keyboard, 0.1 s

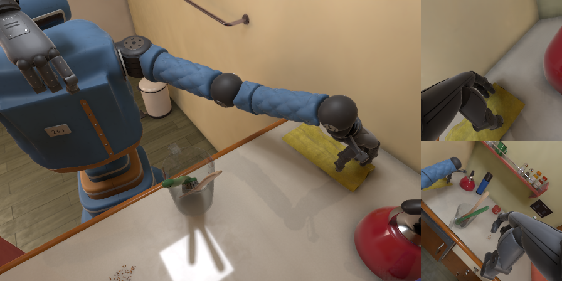R -295 288 407, 0 100 0, 68 0 -74, 28, tips 17 16 108, 27 77 109, 6 44 75, -13 40 66. L 335 564 419, -2 100 -1, -93 -2 -36, 51, tips 17 -13 123, 27 -80 125, 6 -80 125, -16 -80 121. Camera 602, -4 74 67, 100 5 0

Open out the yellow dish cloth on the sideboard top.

L> f4
